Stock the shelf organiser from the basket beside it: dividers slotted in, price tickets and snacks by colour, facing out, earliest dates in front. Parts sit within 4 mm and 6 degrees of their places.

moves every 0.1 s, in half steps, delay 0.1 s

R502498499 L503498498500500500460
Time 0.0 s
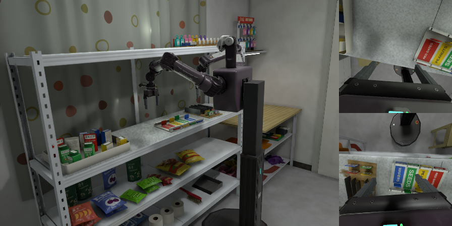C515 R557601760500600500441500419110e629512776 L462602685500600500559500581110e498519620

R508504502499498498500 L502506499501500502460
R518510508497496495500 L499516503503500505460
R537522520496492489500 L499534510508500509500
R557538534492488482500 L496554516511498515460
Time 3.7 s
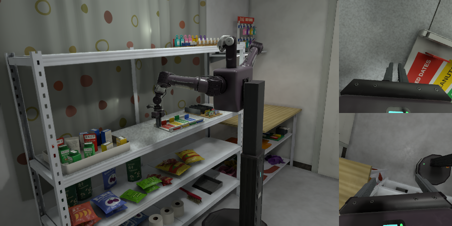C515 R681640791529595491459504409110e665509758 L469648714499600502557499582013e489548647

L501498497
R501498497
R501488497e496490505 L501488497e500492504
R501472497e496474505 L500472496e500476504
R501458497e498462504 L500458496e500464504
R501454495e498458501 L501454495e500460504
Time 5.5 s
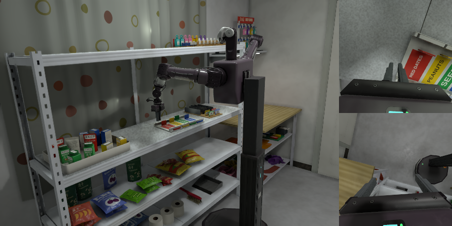C515 R682627791529595491458504409110e666496759 L470635715499600502557498582013e490536648

B502472491
B503466489
R505502501 B504461488
B504456486
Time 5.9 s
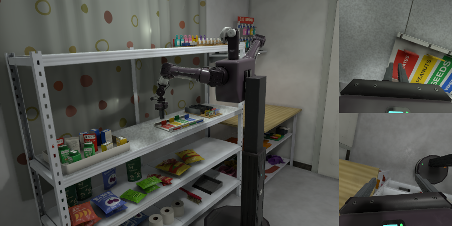C515 R691627800528595490456504410110e674496768 L478636729500600502559498581013e496536662

B504452485
B504449484
B504447483
B504445483
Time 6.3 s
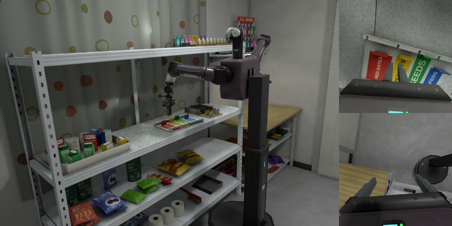C515 R709627815528595489452504412110e690496783 L492636754500600502563499578013e507536685

B504444482
B505444482
B505445483
B504447484
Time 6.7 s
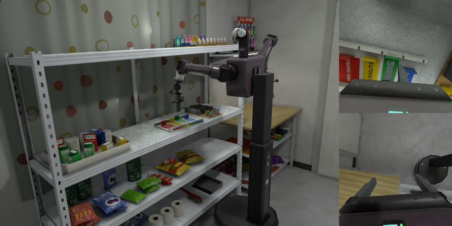C515 R731627830527595487447504415110e710496799 L511635781499600502567499574013e522536712

B504450484
B504453485
B504457486
B503462488
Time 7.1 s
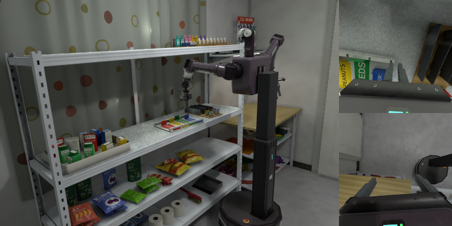C515 R751627843526595486443503418110e729496813 L529635806500600502571499571013e536536735

B503467490
B503473492
B502479493
B501486495
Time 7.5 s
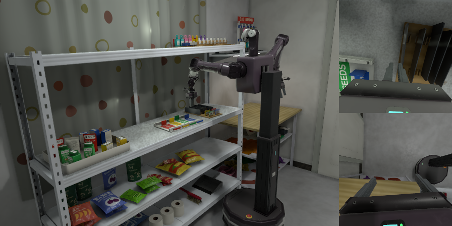C515 R765627852526595485440503420110e741495822 L542635821500600502573499568013e547536750

B501493498
hold
hold
hold
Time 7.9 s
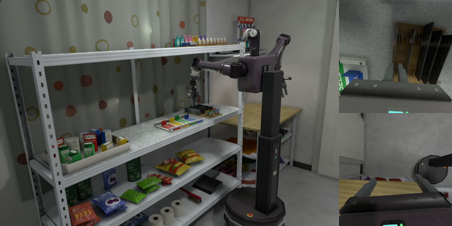C515 R768627854526595485440503420110e745495824 L545635825500600502574499568013e549536754

hold
hold
hold
hold
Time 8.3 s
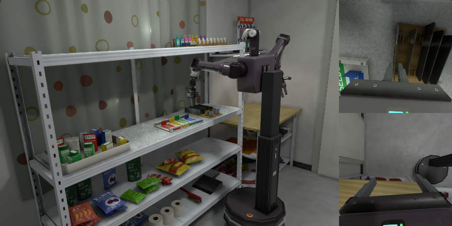C515 R768627853526595485440504420110e745496825 L545635825500600502574499568013e550536755

hold
hold
hold
hold
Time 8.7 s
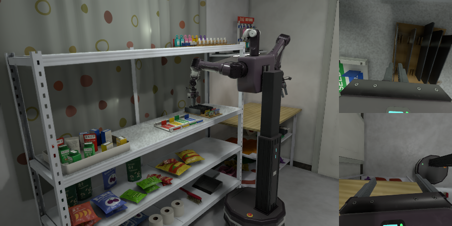C515 R768627853526595485440504420110e745496824 L545635825500600502574499568013e550536755

L500500496
hold
hold
hold
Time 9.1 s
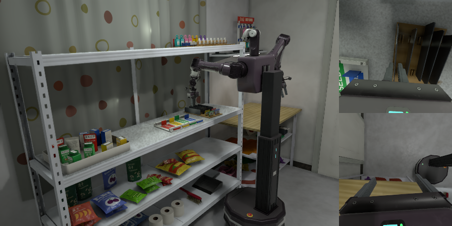C515 R768627854526595485440504420110e745496825 L545636825500600502574499568013e549536754

L498510497497498499500
L497524499496498500500
L499542498
L499554498500498500500
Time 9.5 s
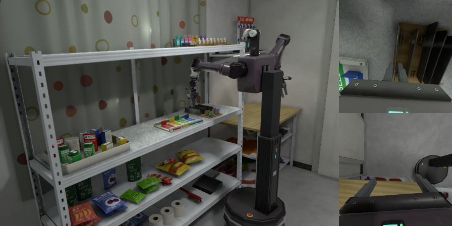C515 R768627853526595485440504420110e745496825 L544638825500600500573500568013e550538757

L499546498
L500530496
L500514496
hold
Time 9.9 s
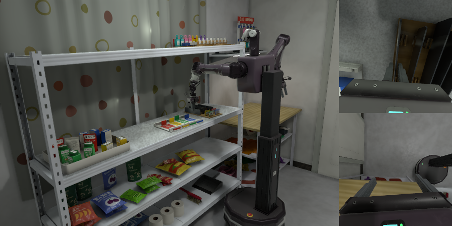C515 R768627854526595485440504420110e745496825 L544648825500600500572500569013e551544759

hold
hold
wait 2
L501498497500500500487
hold
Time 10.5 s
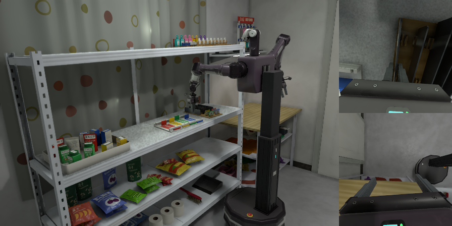C515 R768627853526595485440504420110e745496825 L544649825500600500572500569013e551544759

hold
hold
hold
hold
hold
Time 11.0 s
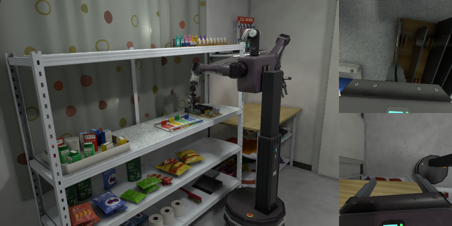C515 R768627853526595485440504420110e745496825 L544649825500600500572500569003e551544759

hold
L500488496
L500472496
L500450496e500470496
L497436490e497458488
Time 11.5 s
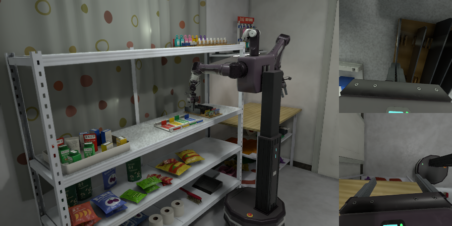C515 R768627854526595485440504420110e745496825 L544646825500600500572500569003e551543758

L480444465504500500500
L464462438509502499500
L451480420
L444494410
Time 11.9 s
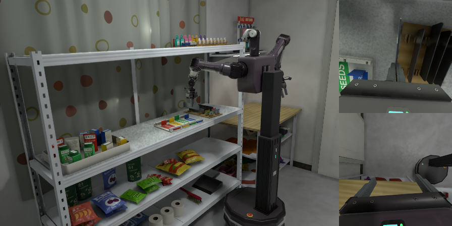C515 R769627854526595485440503420110e745496824 L540635818500600504573498569003e546535747

L443500408
L446500411
L447498413499502503500
L446498411
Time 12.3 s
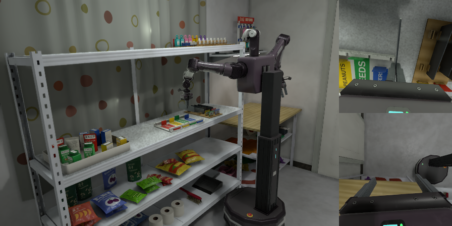C515 R768627853526595485440504420110e745496824 L527634799500600504573497568003e541535729

L445498409
L445500409
L444500407499502503500
L445500409e506518441
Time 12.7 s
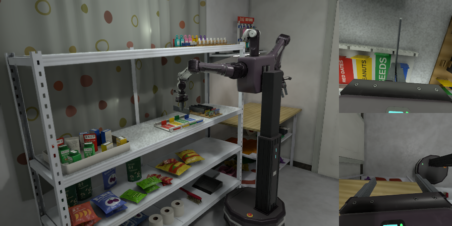C515 R768627853526595485440504420110e745496824 L515634779499600504574498568003e541536712

L445498412
L446500411498500501500
L446498411498500504500
L445498409496502505500
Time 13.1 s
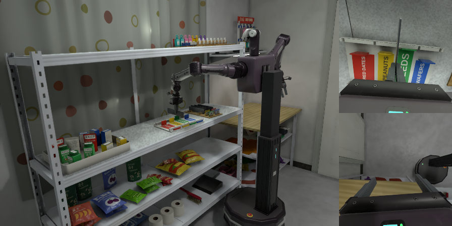C515 R768627853526595485440504420110e745496825 L503634760498600504574499567003e543539699

L445498409493502504500
L445498409491500505500
L445498409492500502500
L447500413493500500500
